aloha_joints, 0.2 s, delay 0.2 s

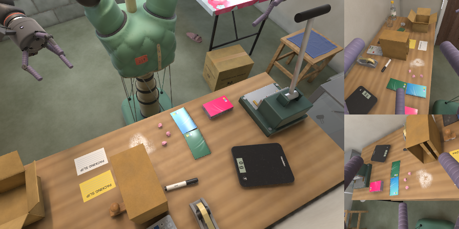R joints 47 -21 23 126 77 49 54, 420 -345 411, 83 36 -44, 33 -93 -13, 102. L joints 21 11 15 86 58 80 89, 550 197 518, 26 -93 -25, -84 -35 42, 102. Torso joints 324. Camera 934 -231 819, -48 23 -85, 43 91 0
[0.360, 0.185, 0.270, 1.508, 1.012, 1.390, 1.551, 1.00, 0.819, -0.373, 0.395, 2.190, 1.343, 0.850, 0.937, 1.00, 0.324]

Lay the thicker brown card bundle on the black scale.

[0.360, 0.185, 0.271, 1.508, 1.012, 1.390, 1.550, 1.00, 0.777, -0.298, 0.420, 2.171, 1.189, 0.659, 0.900, 1.00, 0.324]
